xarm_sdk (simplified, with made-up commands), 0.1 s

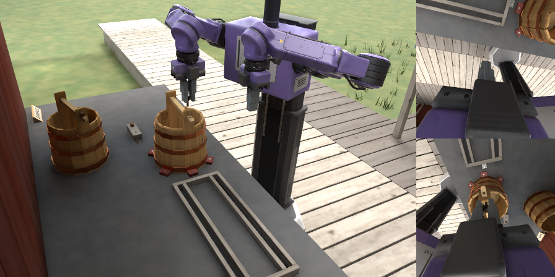R 546 47 1099, -1 -1 -100, 93 -36 0, 14. L 447 225 1094, 0 0 -100, -35 -93 0, 0. Base. Camera 1280 807 1595, -63 -58 -52, -68 73 1
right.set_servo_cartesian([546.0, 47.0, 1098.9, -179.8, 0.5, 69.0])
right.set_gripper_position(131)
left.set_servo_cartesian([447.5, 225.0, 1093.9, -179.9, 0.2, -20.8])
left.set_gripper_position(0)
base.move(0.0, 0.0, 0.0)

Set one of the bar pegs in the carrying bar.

right.set_servo_cartesian([544.0, 62.6, 1084.4, -180.0, 0.1, 69.1])
right.set_gripper_position(0)
left.set_servo_cartesian([447.4, 224.4, 1094.2, -179.9, 0.2, -20.8])
